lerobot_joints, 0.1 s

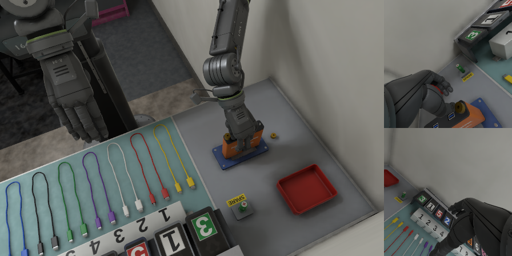R joints 137 5 -113 101 -84 67 -87, 468 75 379, 0 0 -100, 100 0 0, 81, tips 13 -10 103, 18 89 104, 3 90 105, -11 90 102, -24 88 86. L joints 61 74 -78 110 47 -53 54, 517 353 129, 0 0 -100, -100 -9 0, 20, tips 10 -25 104, 20 -57 106, 6 -57 106, -8 -34 55, -18 -33 50. Torso joints 783. Base. Camera 805 147 774, -50 16 -85, 39 92 -6
{"right_j1.pos": 136.9, "right_j2.pos": 4.9, "right_j3.pos": -112.9, "right_j4.pos": 101.2, "right_j5.pos": -84.0, "right_j6.pos": 66.6, "right_j7.pos": -86.9, "right_grip.pos": 100, "right_thumb_x.pos": 12.5, "right_thumb_y.pos": -10.4, "right_thumb_z.pos": 103.3, "right_index_x.pos": 17.8, "right_index_y.pos": 89.0, "right_index_z.pos": 104.3, "right_middle_x.pos": 3.3, "right_middle_y.pos": 89.6, "right_middle_z.pos": 105.3, "right_ring_x.pos": -10.6, "right_ring_y.pos": 89.9, "right_ring_z.pos": 102.2, "right_little_x.pos": -23.7, "right_little_y.pos": 87.8, "right_little_z.pos": 85.8, "left_j1.pos": 61.2, "left_j2.pos": 74.2, "left_j3.pos": -77.5, "left_j4.pos": 109.7, "left_j5.pos": 47.3, "left_j6.pos": -52.9, "left_j7.pos": 54.1, "left_grip.pos": 25, "left_thumb_x.pos": 10.0, "left_thumb_y.pos": -24.8, "left_thumb_z.pos": 103.9, "left_index_x.pos": 19.7, "left_index_y.pos": -57.4, "left_index_z.pos": 105.7, "left_middle_x.pos": 5.6, "left_middle_y.pos": -57.5, "left_middle_z.pos": 105.7, "left_ring_x.pos": -8.1, "left_ring_y.pos": -33.6, "left_ring_z.pos": 55.2, "left_little_x.pos": -17.9, "left_little_y.pos": -33.0, "left_little_z.pos": 49.8, "t1.pos": 783.4, "forward.pos": 0.0, "left.pos": 0.0, "turn_left.pos": 0.0}

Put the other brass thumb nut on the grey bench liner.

{"right_j1.pos": 136.8, "right_j2.pos": 5.0, "right_j3.pos": -113.0, "right_j4.pos": 101.2, "right_j5.pos": -84.0, "right_j6.pos": 66.6, "right_j7.pos": -87.0, "right_grip.pos": 100, "right_thumb_x.pos": 12.5, "right_thumb_y.pos": -10.3, "right_thumb_z.pos": 103.3, "right_index_x.pos": 17.8, "right_index_y.pos": 89.0, "right_index_z.pos": 104.3, "right_middle_x.pos": 3.3, "right_middle_y.pos": 89.6, "right_middle_z.pos": 105.3, "right_ring_x.pos": -10.6, "right_ring_y.pos": 89.9, "right_ring_z.pos": 102.2, "right_little_x.pos": -23.7, "right_little_y.pos": 87.8, "right_little_z.pos": 85.8, "left_j1.pos": 60.3, "left_j2.pos": 76.0, "left_j3.pos": -77.6, "left_j4.pos": 112.5, "left_j5.pos": 46.2, "left_j6.pos": -52.9, "left_j7.pos": 55.8, "left_grip.pos": 31, "left_thumb_x.pos": 9.5, "left_thumb_y.pos": -20.1, "left_thumb_z.pos": 104.5, "left_index_x.pos": 19.7, "left_index_y.pos": -58.2, "left_index_z.pos": 105.7, "left_middle_x.pos": 5.6, "left_middle_y.pos": -57.4, "left_middle_z.pos": 105.7, "left_ring_x.pos": -8.1, "left_ring_y.pos": -33.7, "left_ring_z.pos": 54.7, "left_little_x.pos": -17.6, "left_little_y.pos": -33.0, "left_little_z.pos": 49.2, "t1.pos": 783.4, "forward.pos": 0.0, "left.pos": -0.1, "turn_left.pos": 0.0}
